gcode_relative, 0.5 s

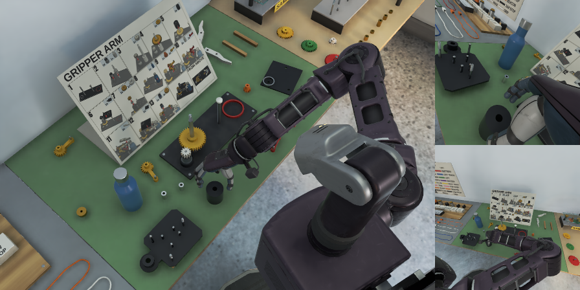R 364 21 69, -20 17 -97, 64 77 0, 60, tips 12 3 105, 20 75 105, 6 76 105, -8 34 55, -18 33 50. Base. Camera -52 250 1022, 46 -26 -85, -50 -87 0

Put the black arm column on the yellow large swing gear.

G91 G1 X-1.6 Y0.8 Z-20.3 A0.0 B0.0 C0.0 S60.0
